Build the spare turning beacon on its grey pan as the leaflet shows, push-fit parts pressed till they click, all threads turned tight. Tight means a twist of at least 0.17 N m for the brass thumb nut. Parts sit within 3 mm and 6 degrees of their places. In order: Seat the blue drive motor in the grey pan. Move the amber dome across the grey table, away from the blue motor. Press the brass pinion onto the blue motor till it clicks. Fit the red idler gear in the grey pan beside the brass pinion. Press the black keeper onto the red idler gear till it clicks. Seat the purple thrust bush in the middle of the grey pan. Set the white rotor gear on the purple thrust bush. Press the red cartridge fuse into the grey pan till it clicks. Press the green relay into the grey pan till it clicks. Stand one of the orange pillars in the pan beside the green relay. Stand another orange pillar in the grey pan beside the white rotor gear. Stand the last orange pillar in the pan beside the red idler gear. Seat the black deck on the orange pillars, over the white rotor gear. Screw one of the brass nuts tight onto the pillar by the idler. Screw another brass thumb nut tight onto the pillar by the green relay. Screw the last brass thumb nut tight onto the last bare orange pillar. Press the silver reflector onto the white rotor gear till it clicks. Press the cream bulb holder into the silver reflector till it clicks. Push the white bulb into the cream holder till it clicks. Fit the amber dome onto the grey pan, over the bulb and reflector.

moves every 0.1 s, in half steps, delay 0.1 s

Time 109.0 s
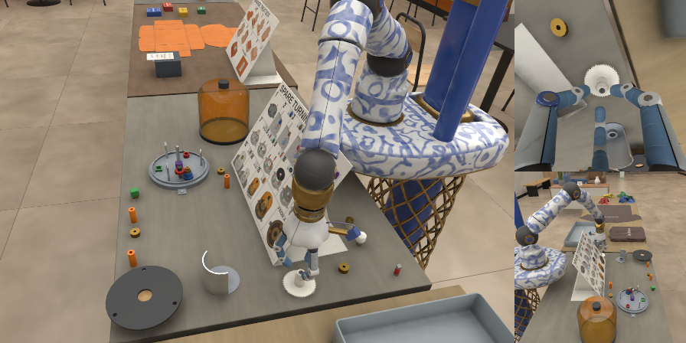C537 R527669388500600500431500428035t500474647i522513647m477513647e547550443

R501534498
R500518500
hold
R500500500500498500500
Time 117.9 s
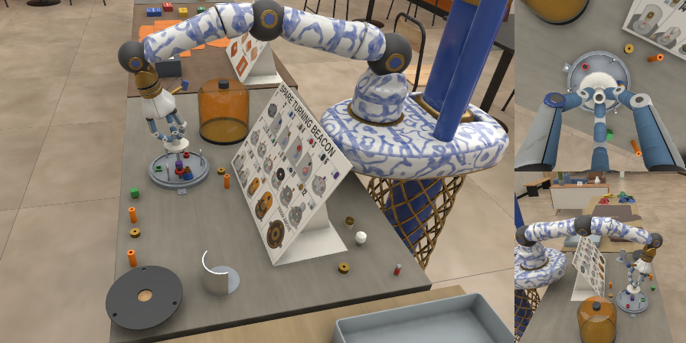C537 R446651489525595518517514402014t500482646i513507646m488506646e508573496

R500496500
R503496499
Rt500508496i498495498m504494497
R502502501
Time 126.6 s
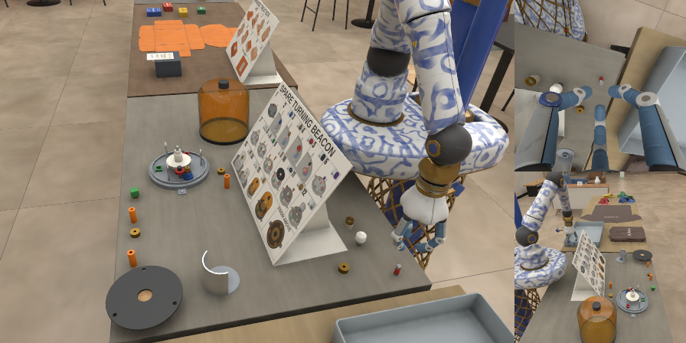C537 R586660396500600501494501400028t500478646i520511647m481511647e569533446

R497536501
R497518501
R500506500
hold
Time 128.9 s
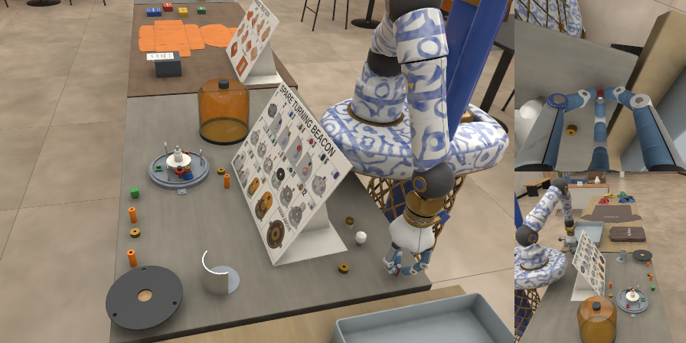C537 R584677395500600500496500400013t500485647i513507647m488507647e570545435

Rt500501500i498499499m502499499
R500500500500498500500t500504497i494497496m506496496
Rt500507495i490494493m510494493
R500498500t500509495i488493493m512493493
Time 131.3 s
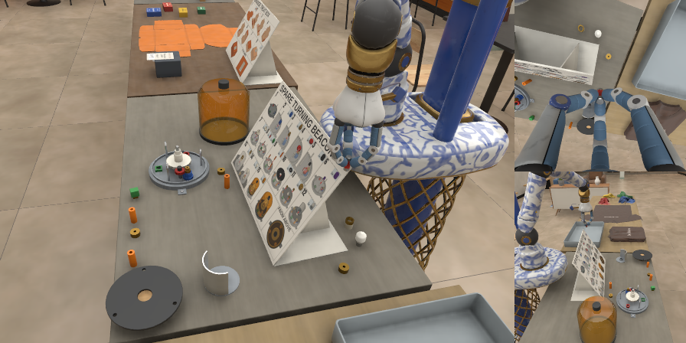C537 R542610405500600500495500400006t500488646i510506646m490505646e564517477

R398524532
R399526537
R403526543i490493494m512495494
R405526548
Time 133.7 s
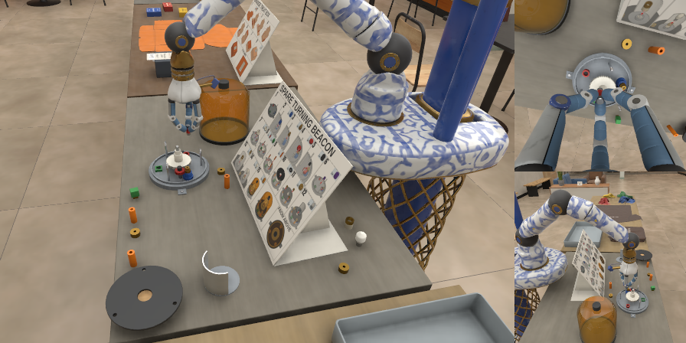C537 R453652501500600499495499400006t500488646i510505646m491505647e520549516

R489572524
R494554511
R499534504
R502518501
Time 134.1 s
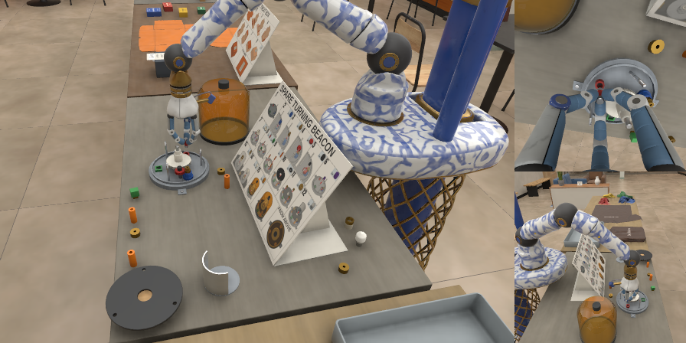C537 R451666505500600499496499400006t500488646i510505646m491505647e516556517

R500506500
hold
hold
hold
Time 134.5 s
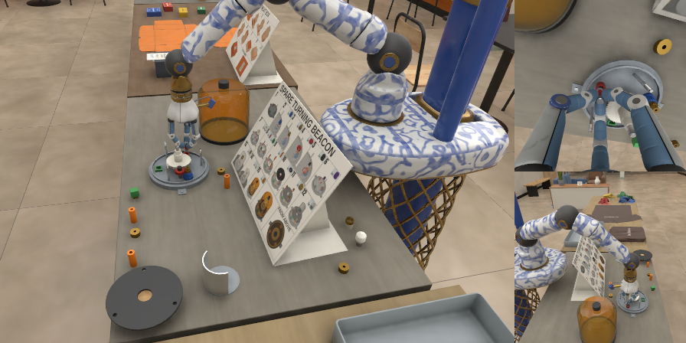C537 R451668505500600500495499400006t500488646i510505646m491505647e515557517

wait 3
R501502498
R497506497
R497508497i489495494m511493493
R498508499
R498506499
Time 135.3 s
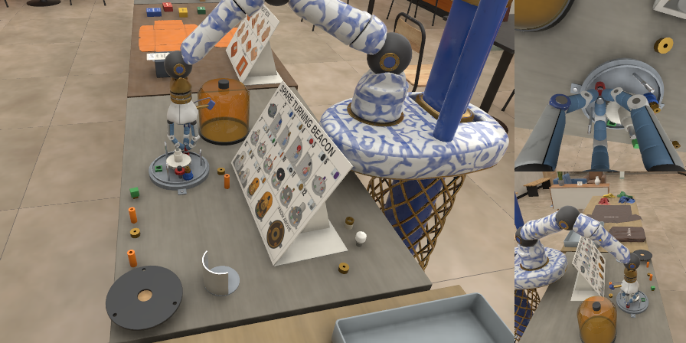C537 R451669505500600499495499400006t500488646i510505646m491505647e515558517

R500506500
R500504500
R500504500
R500504500
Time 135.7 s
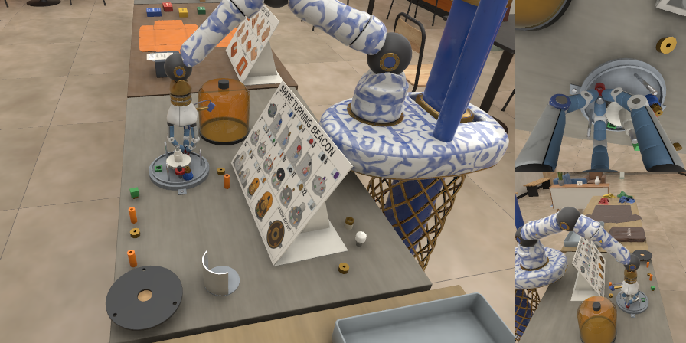C537 R450671505500600499495499400006t500488646i510506646m491505646e514559517

R500504500
R500504500
R500506500
hold
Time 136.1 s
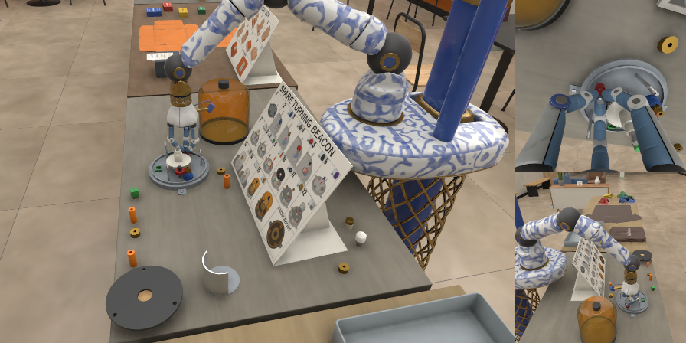C537 R450671505500600499495499400006t500488646i510506646m491505646e514560517

hold
Rt500510496i487492492m514493492
R500504500t500518490i477486483m524487482
R499506502t500526482i467481471m533482470
Rt500526482
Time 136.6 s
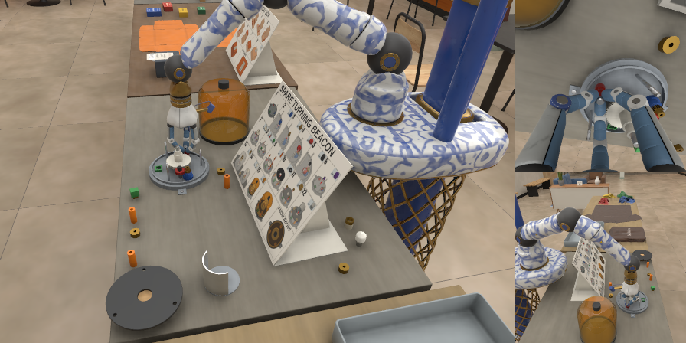C537 R450672505500600500495500400005t500489646i510505646m491505646e514560517

R500506500i467481471
R500508500
R500510500t500525484
R500510500
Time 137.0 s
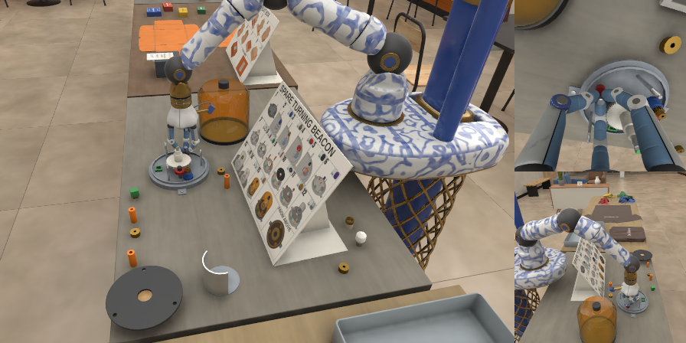C537 R450673505500600499495499400004t500490645i510505646m492505646e513560517

R500512500
R500514500
R500514500
R500512500
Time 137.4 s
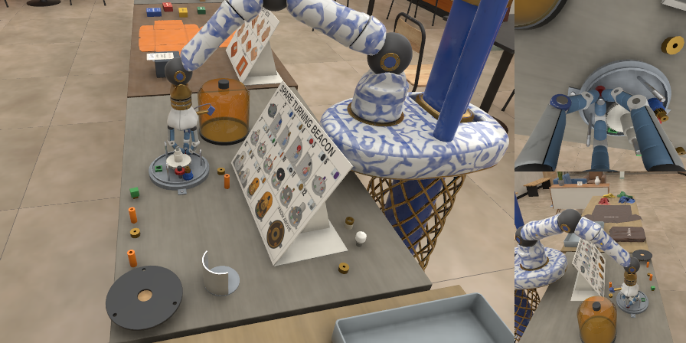C537 R450674505500600500495500400004t500490645i510505646m492505645e513561517

R500512500
R500514500
R500516500
R500520500
R500522500t500525483i467481471
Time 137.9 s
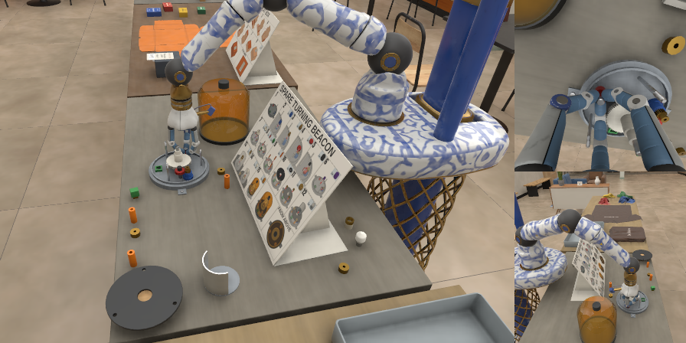C537 R450674505499600500495499400004t500490645i510505646m492505645e513561517

R500524500
R500526500
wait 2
R498514499
R497504501
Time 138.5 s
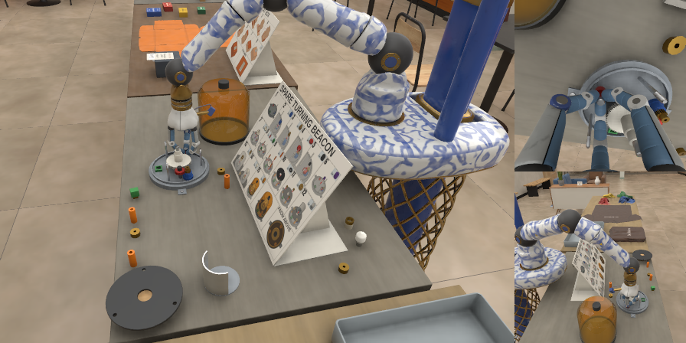C537 R450674505499600500495499400004t500490645i510505645m492505645e513562517

R496502500
hold
hold
hold
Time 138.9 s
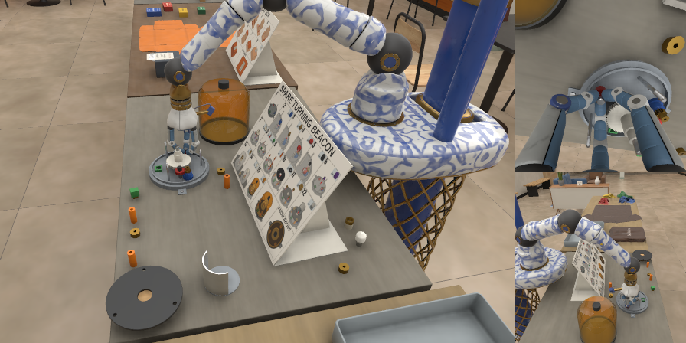C537 R450674505500600499495499400004t500490645i510505646m492505645e513562517

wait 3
R496502500
R495502502
hold
R493502502
hold
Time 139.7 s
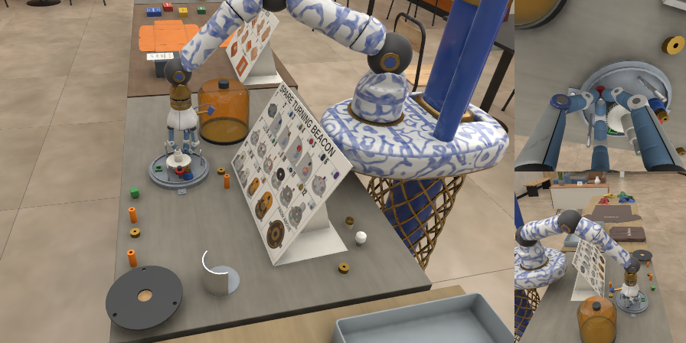C537 R450674505500600499496499400004t500490645i510505646m492505645e513562517

hold
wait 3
R500500500500500500500
hold
hold
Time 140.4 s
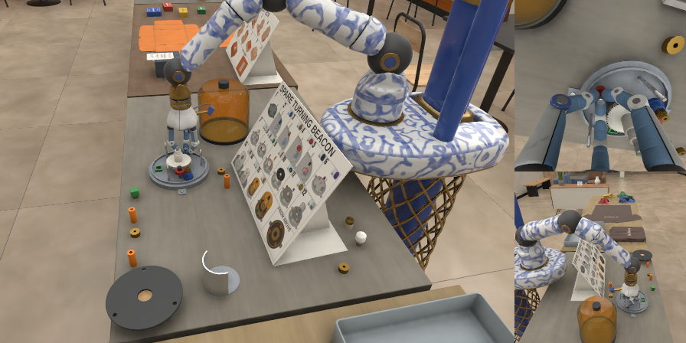C537 R450674505501600499496499400004t500490645i510505646m492505645e513562517

R497500501
R500500500500500500500
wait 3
R497502501t500518489i475486481m524486482
R495502502501502503500t500506497i492495496m508495496
R493504502t500499500i500500501m499500500
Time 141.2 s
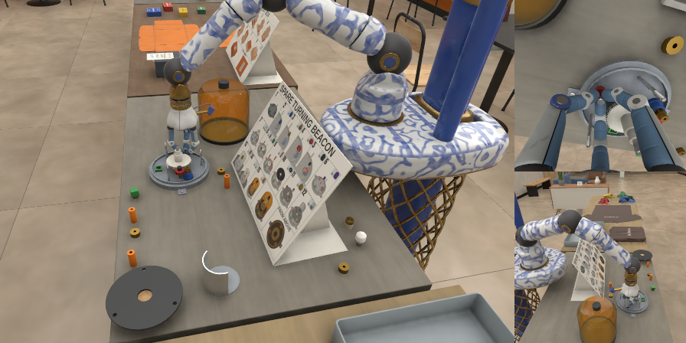C537 R450674505501600499496499400004t500490645i510505646m492505645e513562517

R495504502t500499500i500501500m499500500
R497504501500502500500t500499499i500501499m498501499
R497502501t500498500i500501499m498501500
R497490501500500500500t500493500i504502499m493504500
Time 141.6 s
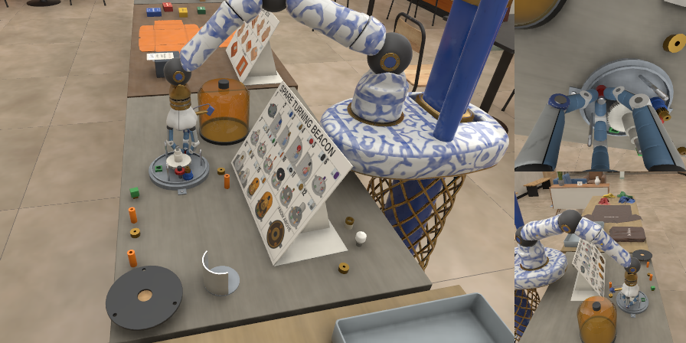C537 R450674505500600500494500400009t500488645i513507647m491506646e513562516

R498476499500498500500t500487501i510506499m488507501
R493452497500502500500t500488501i512507499m488507501
R483434494499510502500t500492501i508505500m491505501
R464430489499528504500i503502501
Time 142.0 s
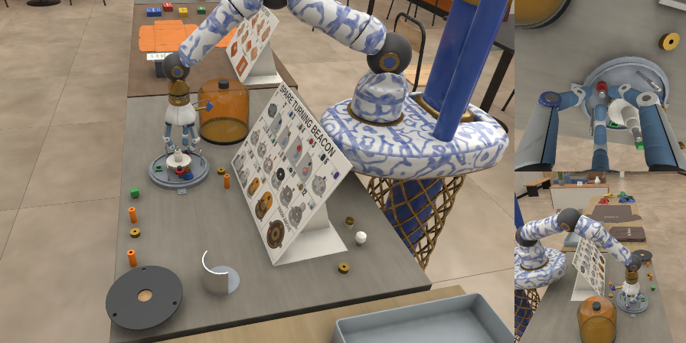C537 R449669505500600500494500400031t500476646i522512646m481512646e514559516

R443436481499546504500t500498500
R428460475499556504500t500499500
R425484472498560506500
R428500469495560507500
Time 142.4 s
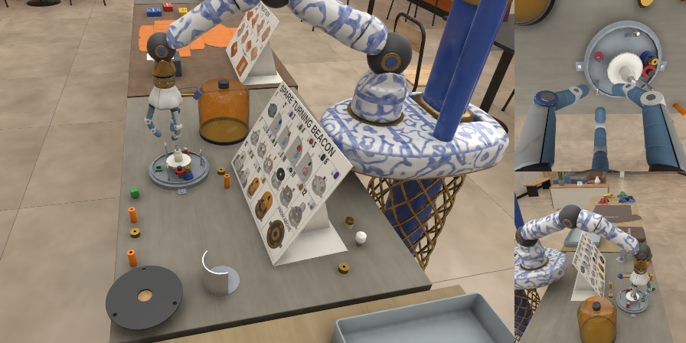C537 R435655501496600499459498409040t500472646i525514647m476514647e511563509

R437506463495560507500
R449506455495562507500
R460506447493562506500
R474506439493562506500
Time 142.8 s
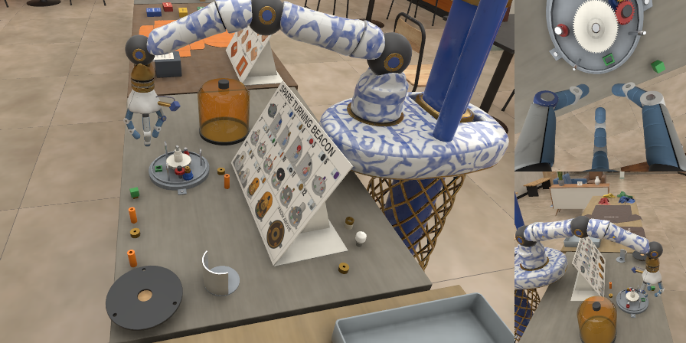C537 R424656493492600498427493432040t500472646i525514647m476514647e507574502

R483506432493562508500
R494506425491560507500
R502510422490560505500
R506522421490558505500
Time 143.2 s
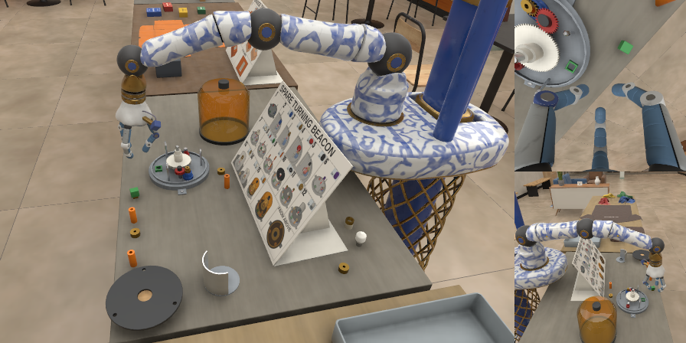C537 R420657479486599498405486472040t500472646i525514647m476514647e507578492

R505534429492552505500
R503540452492536504500
R501540475495520502500
R502528490
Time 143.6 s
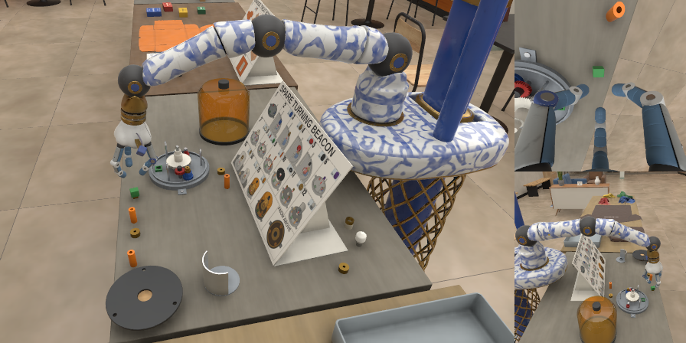C537 R420664464482598497402482509040t500472646i525514647m476514647e508580484

R501516496500502500500
R500506500
hold
hold
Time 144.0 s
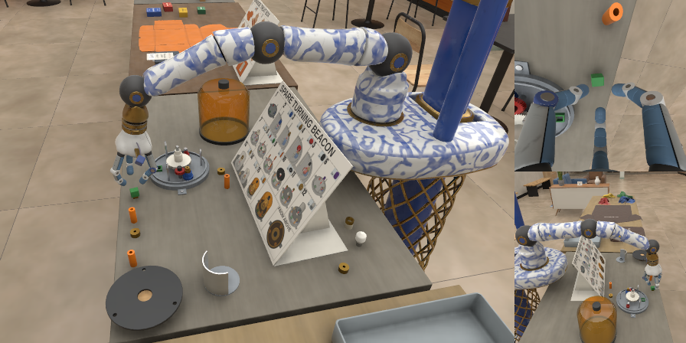C537 R420668463482598497402482513040t500472646i525514647m476514647e507583483

hold
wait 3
R501508498
R500516496499498502500
R500530496499496502500
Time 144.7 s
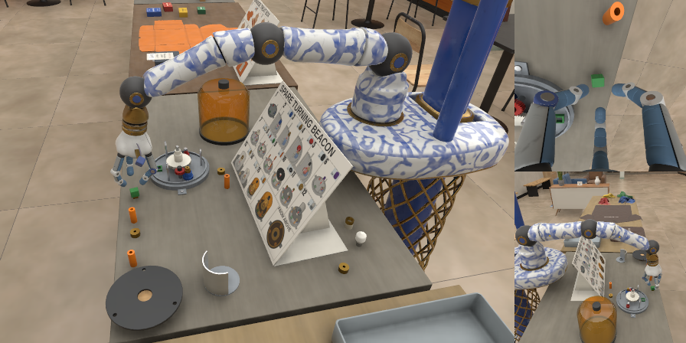C537 R420669462482598497402482513040t500472646i525514647m476514647e507583483

R499538497
R498534499498498499500
R500524500
hold
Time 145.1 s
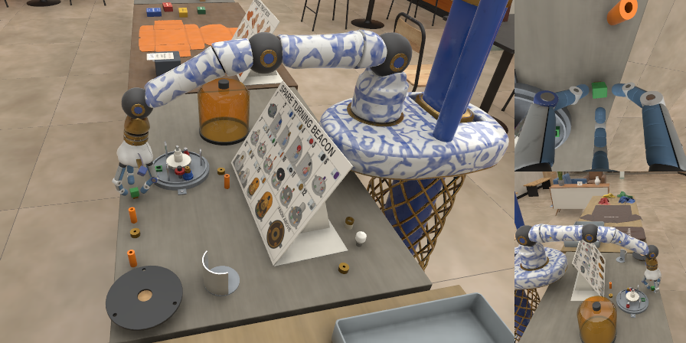C537 R420676462482598496402482511040t500472646i525514647m476514647e507589483

R500502500
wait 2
Rt500502500i497499500m502498500
Rt500508500i493496500m507495500
R500498500502498501500t500507500i494497500m505497500
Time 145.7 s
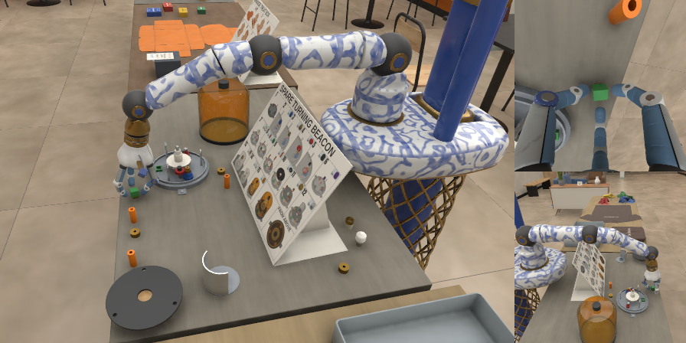C537 R420677462481598495402482511037t500473646i523514647m477513647e507590483

Rt500504499i494497498m506497498
Rt500501500i498499500m502499500
R500500500500498500500t500502500i499499500m504498500
Rt500499501i501500501
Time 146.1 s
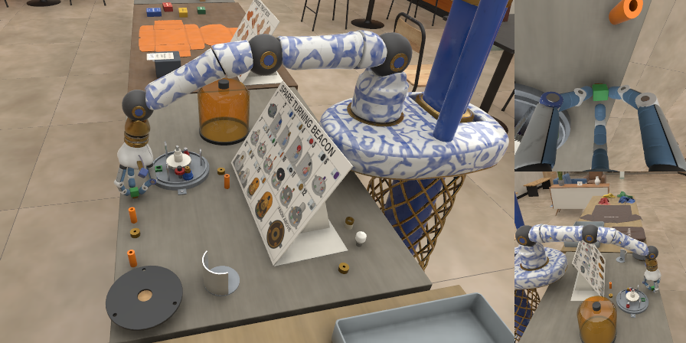C537 R420677462481598496402482510025t500479646i518511646m483510646e507590483

Rt500501499i498498499m501499499
Rt500504498i493495497m504498497
R502500501500498500500t500508497i489493495m508496496
Rt500508497m508496496
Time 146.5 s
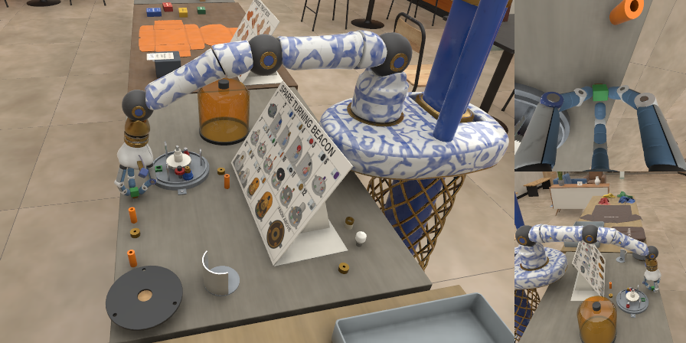C537 R420677462481598496402482509020t500480646i516510646m487508645e507590483

R500498500t500508497i492493496
R500486500500502500500t500508497i494491496m503498499
R504474500498506499500
R518462498t500508497
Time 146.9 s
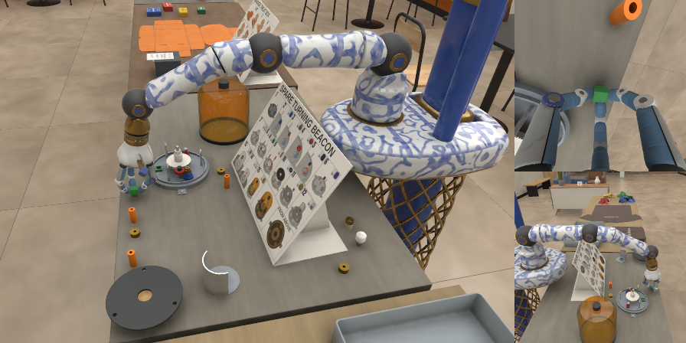C537 R420675462481598496402482509014t500481646i514511645m492505642e507589483

R532458499500502500500
R548474497i495490496
R559498497
R553520496
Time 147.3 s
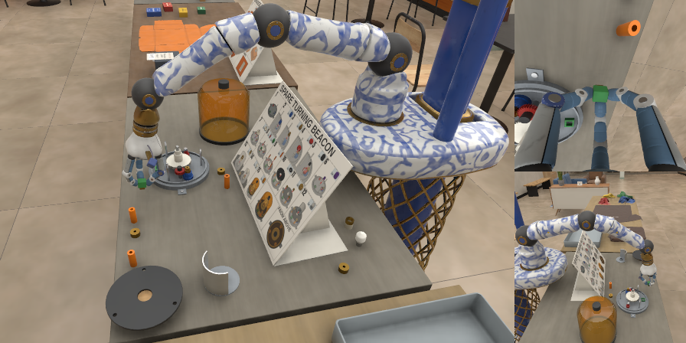C537 R428669461481598496402481511014t500481646i514511646m493504642e509573483

R539528498
R522526498
R509516499i495489496
R500508500
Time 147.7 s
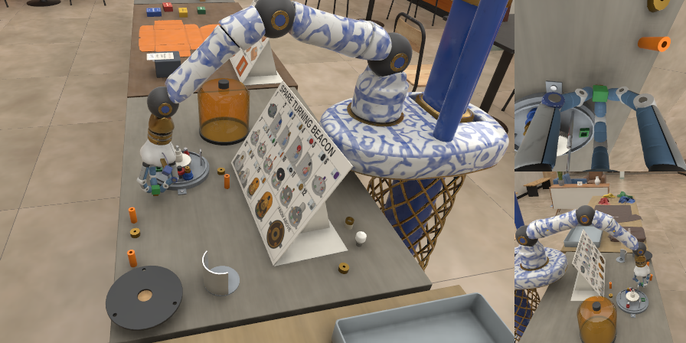C537 R435675460481598496402482511014t500480646i514510646m493504642e511567482

hold
hold
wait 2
R500502500
R500504500
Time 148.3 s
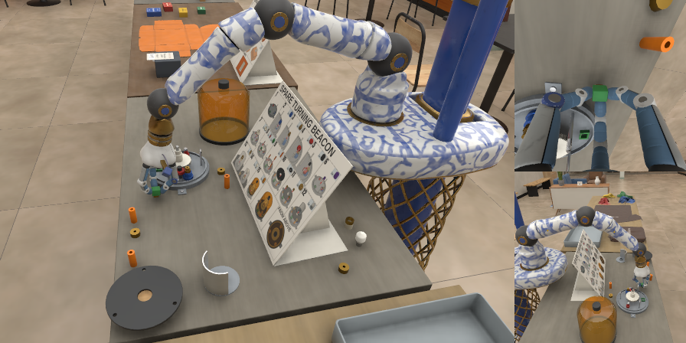C537 R435675461481598496402482511014t500480646i515510646m493504642e511568482

R500504500i496489496m500499499
R499504502
R499504502
R500504500i494491496m501500500
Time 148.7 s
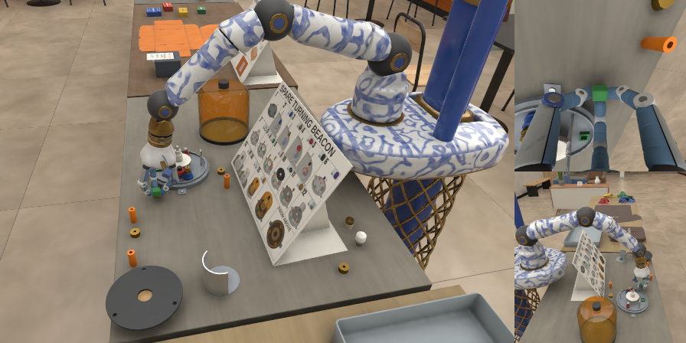C537 R435676461481598496402482511014t500480646i516509646m493504642e511569482

R500504500
R500504500
R500504500
hold
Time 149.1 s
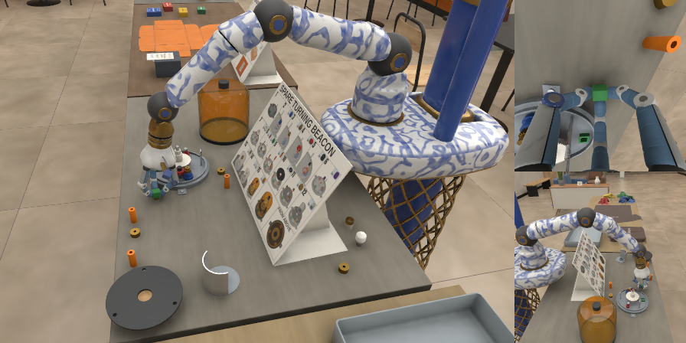C537 R435677461481598496402482511014t500480646i517509646m494504642e511569482

R500500500
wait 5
Rt500508497i494493497
Rt500503499i497497499
R500500500500498500500t500499500i501500500m499500500
